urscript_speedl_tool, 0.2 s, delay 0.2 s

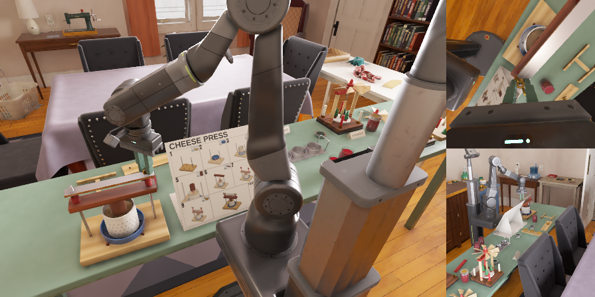R -219 488 608, 0 100 0, -91 0 42, 17. Base. Camera 731, 1 56 83, 100 -1 0

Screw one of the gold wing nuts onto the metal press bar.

speedl(in_tool([0.000, 0.000, 0.000, 0.00, 0.00, 0.15]), a=5)
rq_move(254)
set_base([0.000, 0.000, 0.00])
